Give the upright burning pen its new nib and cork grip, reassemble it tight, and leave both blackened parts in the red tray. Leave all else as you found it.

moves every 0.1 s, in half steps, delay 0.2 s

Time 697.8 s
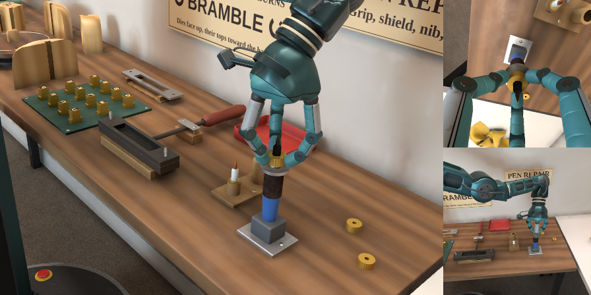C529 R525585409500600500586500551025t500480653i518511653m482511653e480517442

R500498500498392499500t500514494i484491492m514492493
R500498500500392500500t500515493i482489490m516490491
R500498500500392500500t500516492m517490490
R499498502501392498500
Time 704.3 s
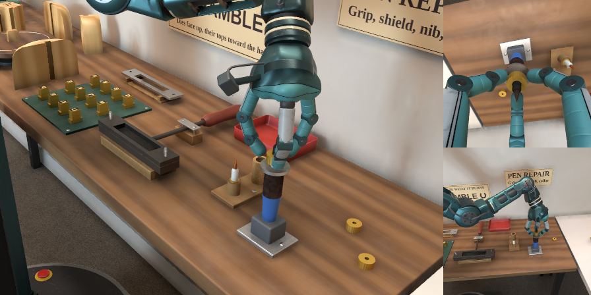C529 R525585410500600501507499600032t500476652i521512652m479512652e464535450

R502498501499604502500
R500500500500598500500
R498500499500564500500
R498498499500526500500
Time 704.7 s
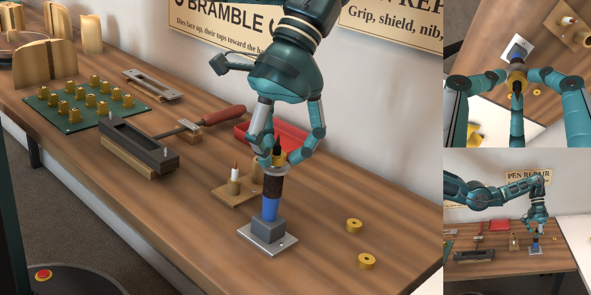C529 R525585410500600500575500567034t500475652i522513653m478513653e477521444

hold
R500500500
hold
Rt500501501i497499500m503498500
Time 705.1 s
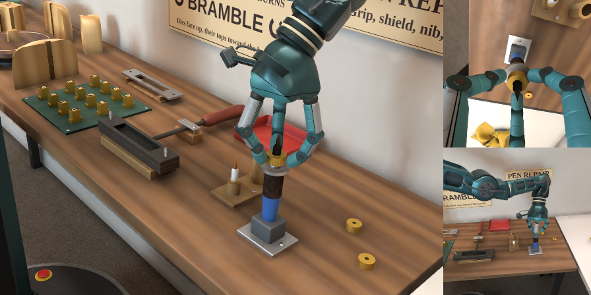C529 R525585409500600500591500542034t500475652i522513653m478513653e481514441

Rt500504501i495497500m505497500
hold
Rt500506500i495497500m505497500
R500500500500498500500t500506499i499500499m501499499
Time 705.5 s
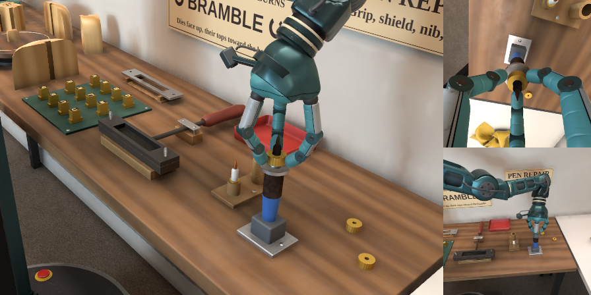C529 R525585409500600500590500543028t500477653i519511653m481511653e481514441

R500500500499488502500t500504498i495497497m505497497
R500502500500474500500t500509495i487493493m512493493
R502500501500444500500t500514493i480489489m519489489
R500500500500414500500t500515493i479488489m520489489
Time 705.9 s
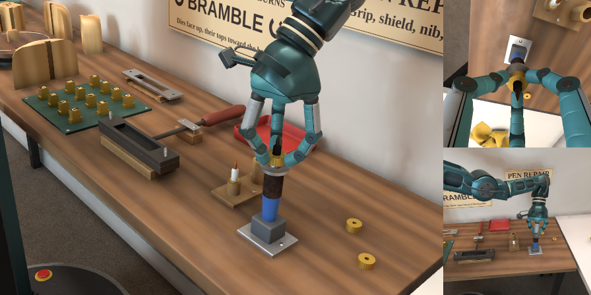C529 R525585409500600500588500548025t500480653i519511653m482510653e481514441

R499498502500396500500
R499498502501392498500
R500498500501392498500
R500498500500394500500
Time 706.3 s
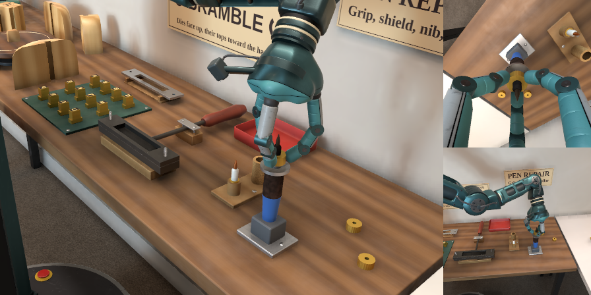C529 R525585410500600501543500590023t500480652i517510652m484509652e472527447

R498498499498392499500
R498498499501392498500
R498498499501392498500
R498496499501398498500
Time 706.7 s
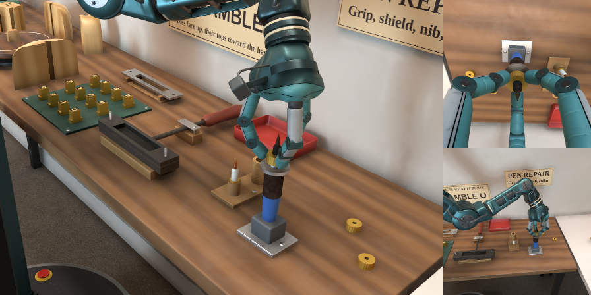C529 R525585410499600500466499594023t500480652i517510652m484509652e460538450

R500496500499432497500
R501498498498472499500
hold
hold
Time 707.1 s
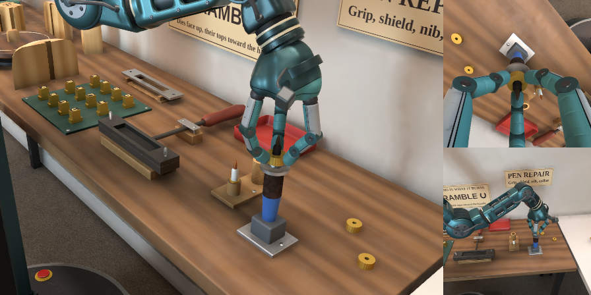C529 R525585410500600500419500559023t500480652i517510652m483510652e453542449

R500498500500502500500t500512495i484491492m516491492
R500500500500504500500t500505498i494496497m506497497
R500500500500514500500t500499500i501500500m499500500
R500500500500530500500
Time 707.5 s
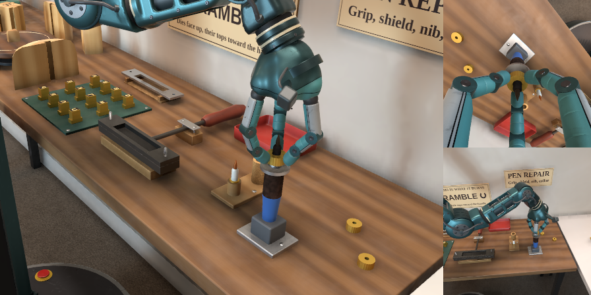C529 R525585410500600500419500559023t500480652i517510653m483510652e453542449

R500500500502562501500t500498500i501501500m499501500
R500500500502590501500t500498500i502501500m499501500
R500500500499604502500t500496500i503502500m497502500
R500502500499606502500m498501499
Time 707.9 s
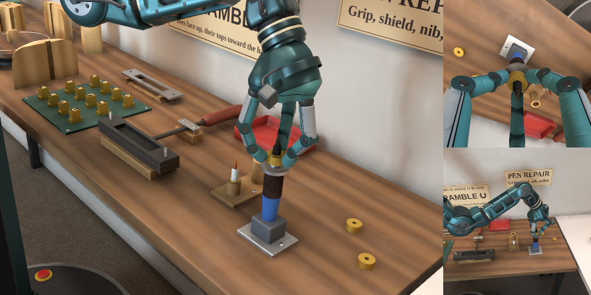C529 R525585409500600501442499582028t500478652i519511653m481511653e455541450

R502500501498606499500t500499500
R500500500498608499500t500500499
R502500501499608502500t500500499
R503498499501606503500t500499500
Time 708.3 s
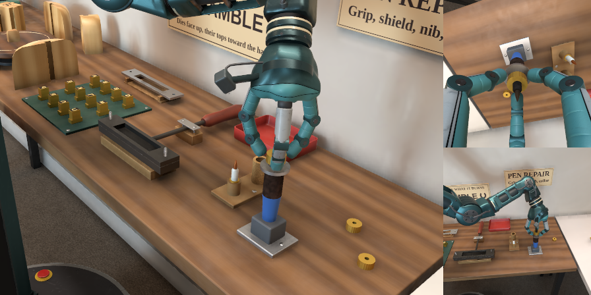C529 R525585410500600500516500599033t500475652i522513653m479512652e464535450

R501498498500604500500m499500501
R500500500500598500500
R498500499499566502500
hold
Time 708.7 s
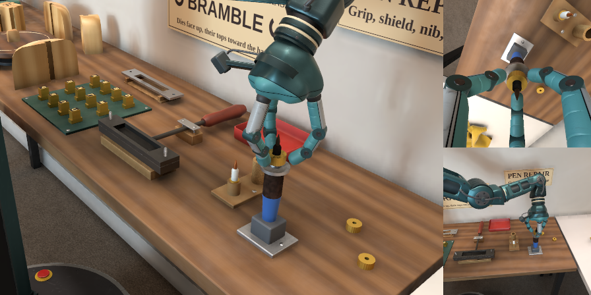C529 R525585410500600500580500560034t500474652i522513653m478513652e477521444

R498500499500504500500
hold
hold
hold
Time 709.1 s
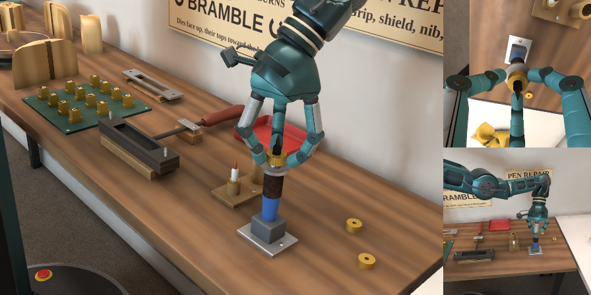C529 R525585409500600500591500542035t500474652i522513653m478513653e481513441

hold
Rt500505500i494497499m505497499
hold
R499500502500498500500m505497500
R499500502500496500500t500505500i500500499m504498500
R500500500500488500500t500503499i496498498m503498498
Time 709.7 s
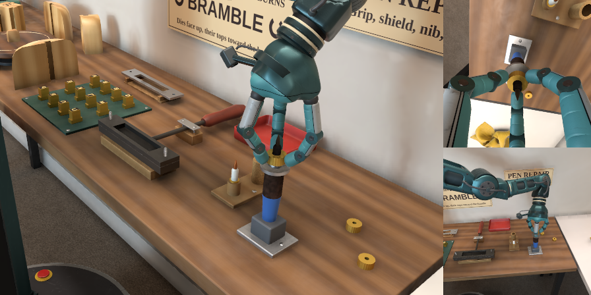C529 R525585409500600500590500543027t500478652i519511653m481511652e481513441

R500500500500474500500t500508496i489494494m510494494
R500500500500442500500t500510495i485491493m514492492
R500500500501410498500m513493493
R500498500501396498500m512493494
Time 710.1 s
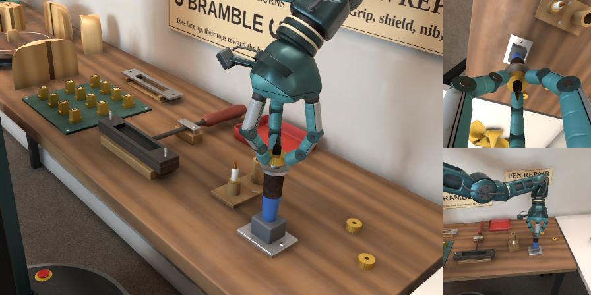C529 R525585409500600500583500556024t500480652i518510652m483510652e480516442

R499498502500392500500t500510496m513493494
R500498500500392500500t500511495i484491492m515492493
R500498500500392500500t500513494i483490491m517491491
R498500499498392499500t500514493i482489490m517490490
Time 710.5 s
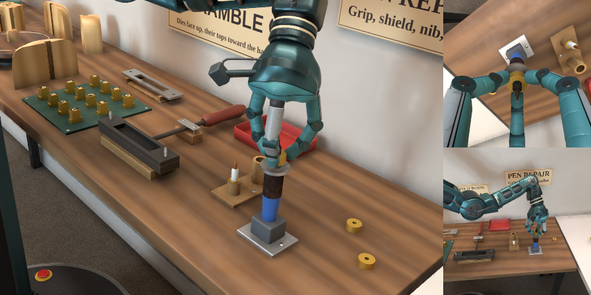C529 R525585410500600501522499597023t500480652i517510652m483510652e469531448

R497500501499392497500
R498498499501392498500
R498498499500400500500
R500500500500438500500
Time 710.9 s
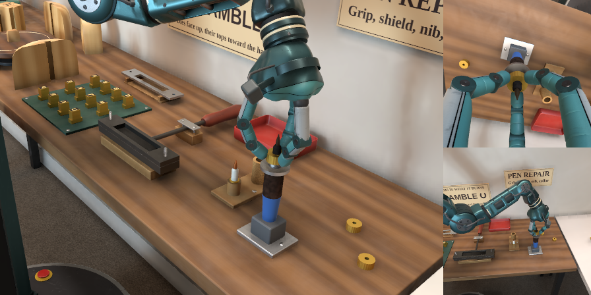C529 R525585410500600500446500584023t500480652i517510652m483510651e457540450

R501500498501476498500
Rt500511495i484491492m515492492
R498500499500500500500t500509496i487493494m512494494
R497498501
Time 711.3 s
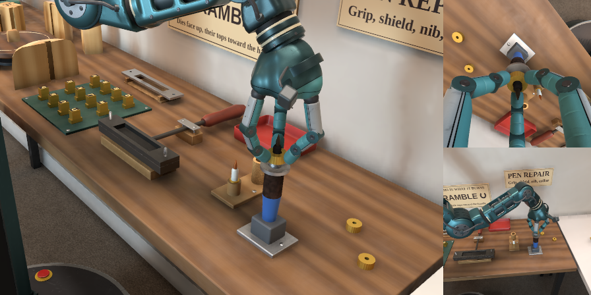C529 R525584409500600500419500558023t500481651i517510652m483510651e453542448

R497486501
R500474500
R502466501500502500500
R500464500
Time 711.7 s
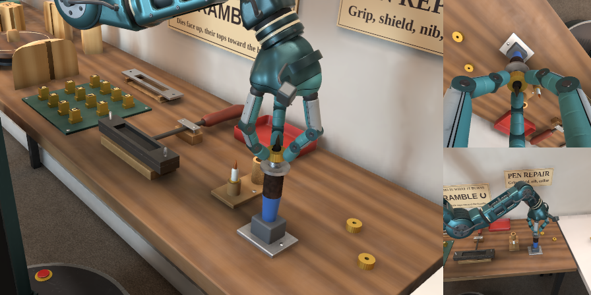C529 R525583409500600500419500559023t500480652i517510652m483510652e453542448

R500460500500504500500
R498458499
R484458502499504502500
R463464504499504502500
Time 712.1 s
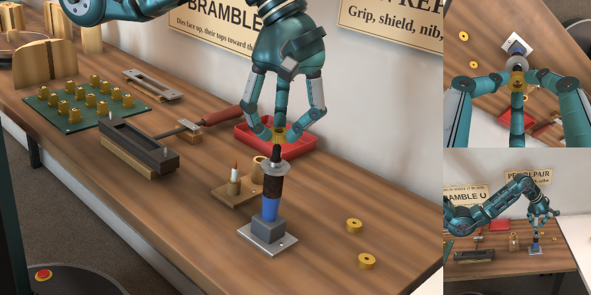C529 R525575409501600500420500560023t500480652i517510652m483510652e455541448

R438482506500506500500
R421506506502508501500i486492493m513493493
R421540506502510501500t500511495i484491491m515492492
R434570506500512500500t500513494i482490490m517491491
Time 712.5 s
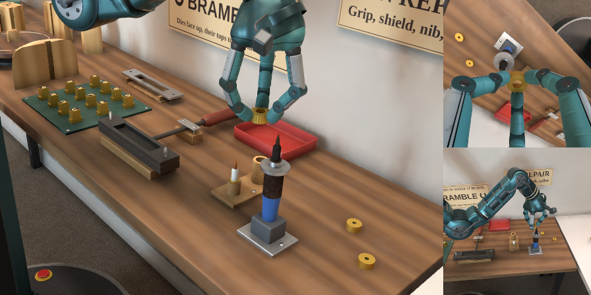C529 R516569410500600500423500563023t500480652i517510652m483510652e452542448

R455590504499512502500t500511495i484491492m515492492
R470600504499512502500t500509496i487493494m512494494
R481606503500510500500i486492493m513493493
R486606502500510500500t500511495i484491492m515492492
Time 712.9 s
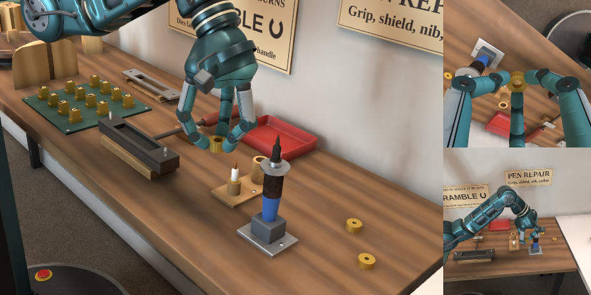C529 R503584412500600500428500569023t500480652i517510652m483510651e438549454

R491604500500510500500t500513494i482490490m517491491
R496600500500508500500i481490490m518491490
R497584501498506499500m518491490
R499562502498504499500m518491490
